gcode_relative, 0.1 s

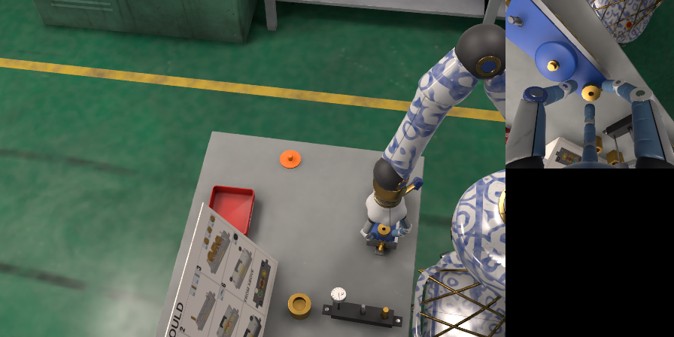R 382 47 78, -1 0 -100, -28 96 0, 43, tips 0 -30 146, 26 15 146, -25 15 147. Base. Camera 417 793 1558, 17 -50 -85, -98 -19 -9

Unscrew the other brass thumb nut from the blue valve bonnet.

G91 G1 X-0.1 Y-0.8 Z-0.5 A-0.1 B-0.1 C-12.0 S43.3
